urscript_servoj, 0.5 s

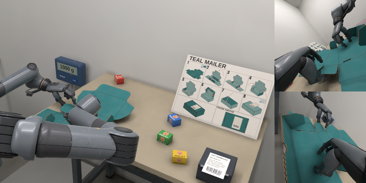R joints 54 61 -74 114 46 -43 39, 556 -77 19, 1 1 -100, 77 64 1, 25, tips 17 18 123, 26 74 125, 6 44 74, -13 41 66. L joints 36 24 -8 68 95 -67 -70, 672 108 41, 19 -56 -81, -27 76 -59, 26, tips 16 -17 124, 26 -74 125, 6 -44 75, -13 -40 67. Torso joints 623. Base. Camera -275 -765 801, 78 41 -48, 49 -87 5
servoj([0.9344, 1.0572, -1.2930, 1.9968, 0.8049, -0.7555, 0.6764]) # right
rq_move(189) # right
set_thumb([0.017, 0.018, 0.123]) # right
set_index([0.026, 0.074, 0.125]) # right
set_middle([0.006, 0.044, 0.074]) # right
set_ring([-0.013, 0.041, 0.066]) # right
servoj([0.6260, 0.4249, -0.1482, 1.1803, 1.6589, -1.1761, -1.2186]) # left
rq_move(187) # left
set_thumb([0.016, -0.017, 0.124]) # left
set_index([0.026, -0.074, 0.125]) # left
set_middle([0.006, -0.044, 0.075]) # left
set_ring([-0.013, -0.040, 0.067]) # left
set_torso([0.623])
set_base([0.000, 0.000, 0.0000])

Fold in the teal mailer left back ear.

servoj([0.9229, 1.0344, -1.3107, 1.9629, 0.7928, -0.7498, 0.6734]) # right
rq_move(193) # right
set_thumb([0.018, 0.022, 0.123]) # right
set_index([0.027, 0.081, 0.126]) # right
servoj([0.6181, 0.4533, -0.2578, 1.4123, 1.5286, -1.1645, -0.9579]) # left
rq_move(194) # left
set_thumb([0.017, -0.019, 0.123]) # left
set_torso([0.622])
